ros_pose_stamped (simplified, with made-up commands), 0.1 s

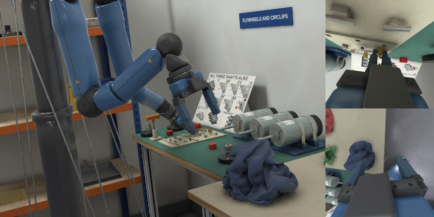R 466 -298 294, 34 -7 -94, -67 -72 -19, 94. L 311 642 30, 58 41 -71, -58 82 0, 17. Camera 595 -1547 562, -19 97 -18, 98 17 -11
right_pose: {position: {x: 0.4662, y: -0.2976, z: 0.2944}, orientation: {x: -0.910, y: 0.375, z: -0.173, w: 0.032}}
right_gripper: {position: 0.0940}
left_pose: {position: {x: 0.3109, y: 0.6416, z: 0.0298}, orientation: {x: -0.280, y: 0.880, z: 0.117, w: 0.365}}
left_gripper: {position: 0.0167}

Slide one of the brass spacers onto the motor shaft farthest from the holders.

left_pose: {position: {x: 0.3154, y: 0.6378, z: 0.0525}, orientation: {x: -0.262, y: 0.883, z: 0.129, w: 0.367}}
left_gripper: {position: 0.0002}
